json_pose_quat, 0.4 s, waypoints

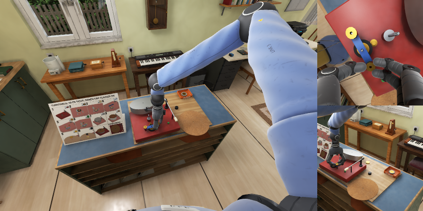R 660 -69 952, 0 0 -100, 94 -35 0, 14, tips 0 -21 158, 15 16 160, -15 15 160. Base. Head -7 46. Camera 138 -14 1687, 69 -8 -72, -12 -99 0
{"arm": {"position": [0.660, -0.069, 0.952], "rotation": [0.001, 0.821, 0.571, -0.001], "gripper": 0.014, "thumb": [0.000, -0.021, 0.158], "index": [0.015, 0.016, 0.160], "middle": [-0.015, 0.015, 0.160]}, "base": [0.000, 0.000, 0.000], "head": [-0.118, 0.799]}

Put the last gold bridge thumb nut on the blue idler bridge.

{"arm": {"position": [0.660, -0.068, 0.951], "rotation": [0.001, 0.952, 0.307, 0.000], "gripper": 0.000, "thumb": [0.000, -0.015, 0.156], "index": [0.015, 0.012, 0.158], "middle": [-0.015, 0.012, 0.159]}}
